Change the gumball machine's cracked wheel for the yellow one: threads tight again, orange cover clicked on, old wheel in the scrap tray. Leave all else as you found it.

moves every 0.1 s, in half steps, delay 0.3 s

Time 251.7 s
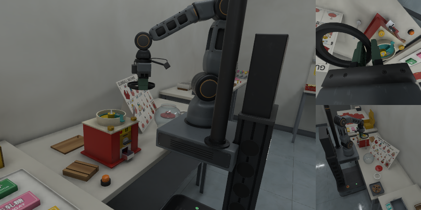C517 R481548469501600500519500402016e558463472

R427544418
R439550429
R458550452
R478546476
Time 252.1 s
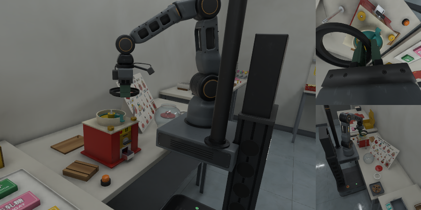C517 R465553451501600500519500402016e538464469

R492528491
hold
hold
hold
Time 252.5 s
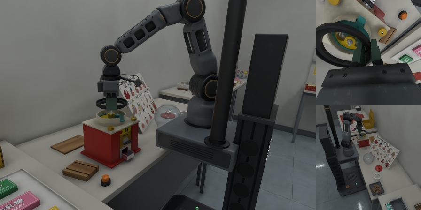C517 R456563441501600500519500402016e524469463

R499512502
R499522502
R499524502
R500516500
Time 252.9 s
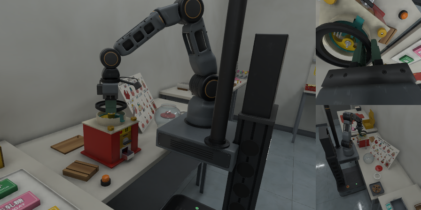C517 R455564440500600500519500402016e523469463

R500514500502500501500
R500512500
R500514500
R500514500
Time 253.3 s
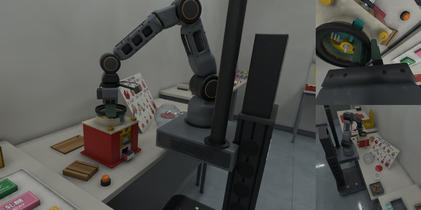C517 R455569440500600500519500402016e521470462

R500510500
hold
hold
R500502500500500500516
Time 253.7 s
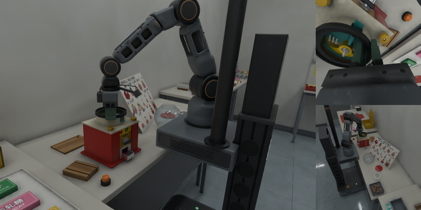C517 R455572440500600500519500402016e519471461

hold
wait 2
R502500501
hold
hold
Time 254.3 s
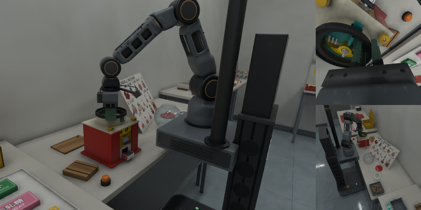C517 R455572440499600500519500402021e519471461

hold
R500478500
R499458502500500500490
R502446507500496500500
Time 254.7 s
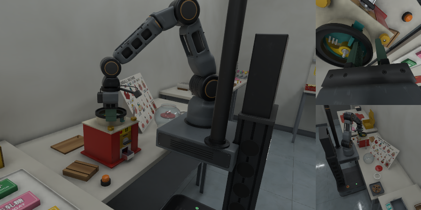C517 R455572440500600500519500402032e519471461

R506448518498490499500
R515456539498480499500
R525468562500470500500
R528480578500466500500
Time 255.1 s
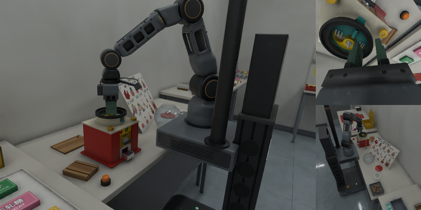C517 R456563441500600500521500402032e523469463

R530488582501466498500
R530496582501466498500
R531502580500464500500
R533508581500464500500
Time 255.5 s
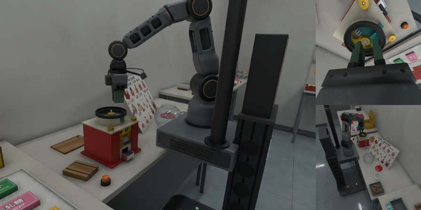C517 R461557455500600499541500409022e532466468

R531514580500466500500
R528524578501466498500
R526530571503468500500
R517534549502478501500
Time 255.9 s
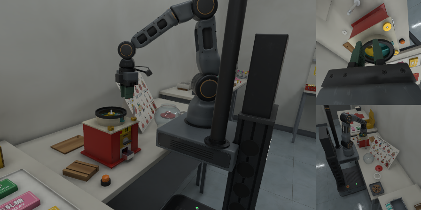C517 R467558472500600499563500422022e539464472

R511534529500488500500
R504522511
hold
hold
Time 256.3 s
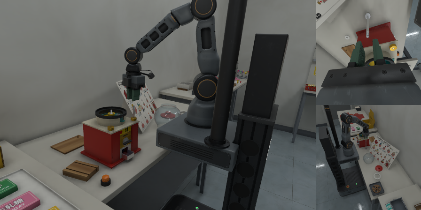C517 R472564485500600500577500436022e540464474

R501516498
R503534500
R503546500
R502548501
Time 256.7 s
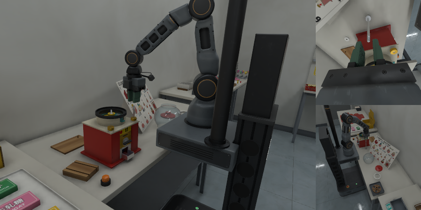C517 R472566486500600500577500437022e538464474

R500542500
R500534500
R500528500
R500522500
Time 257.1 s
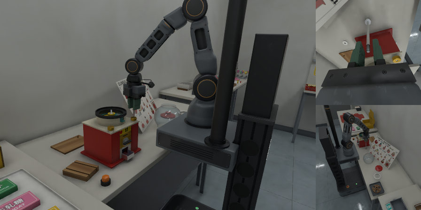C517 R473576486500600500577500437022e532466475

R500512500
hold
hold
R500500500500500500478
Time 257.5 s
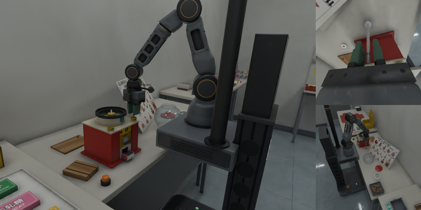C517 R473581486500600500577500437022e527467476

hold
hold
hold
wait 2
R500496500
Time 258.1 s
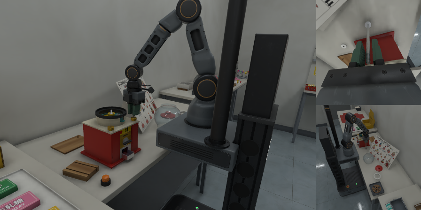C517 R473582485500600500577500437015e526467476

R500480500
R500462500
R500452500
R500454500
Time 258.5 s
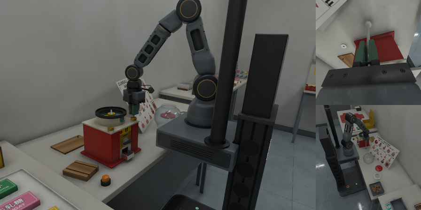C517 R473581485500600500577500437008e527467476

R500472500
hold
hold
hold
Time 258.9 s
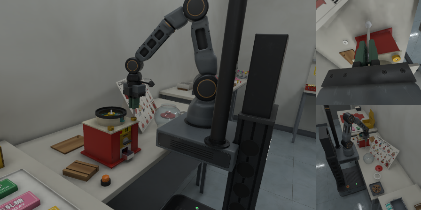C517 R473573485500600500577500437007e534465475

R500478500
R498454499500502500500
R497428498502504501500
R495414494500506500500
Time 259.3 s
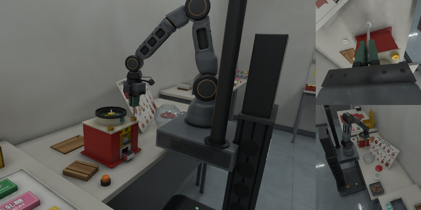C517 R473572485500600500577500437007e534465475

R490404490500508500500
R489402484500508500500
R484402478500508500500
R479406468500508500500
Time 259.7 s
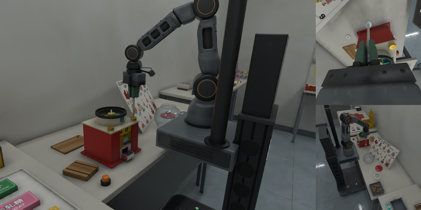C517 R472558485500600500576500435007e543464473

R470416457500508500500
R465426445500508500500
R457444431500508500500
R451466423500506500500
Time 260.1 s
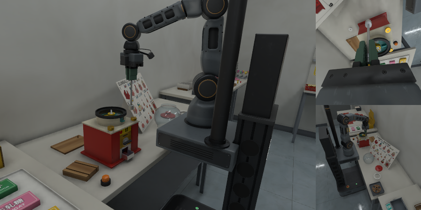C517 R469537480500600500571500430007e550463472

R449490422499506502500
R454510429499506502500
R466520446
R479522466
